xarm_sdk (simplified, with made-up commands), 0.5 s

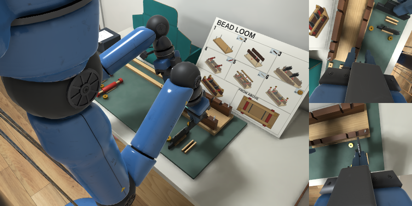R 481 -176 119, 34 0 -94, -1 -100 0, 5. L 547 -27 122, 3 -34 -94, -99 -12 1, 32. Base. Camera -16 -481 734, 51 51 -69, 70 -72 -1
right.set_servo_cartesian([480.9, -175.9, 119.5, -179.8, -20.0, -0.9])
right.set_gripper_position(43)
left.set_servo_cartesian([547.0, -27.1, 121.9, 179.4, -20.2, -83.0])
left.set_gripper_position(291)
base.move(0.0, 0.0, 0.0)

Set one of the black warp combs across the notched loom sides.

right.set_servo_cartesian([585.7, -141.2, 132.4, -179.9, -19.8, -0.4])
right.set_gripper_position(1)
left.set_servo_cartesian([518.7, 58.9, 117.0, 178.7, -16.6, -62.5])
left.set_gripper_position(363)
base.move(0.0, 0.2, 0.0)
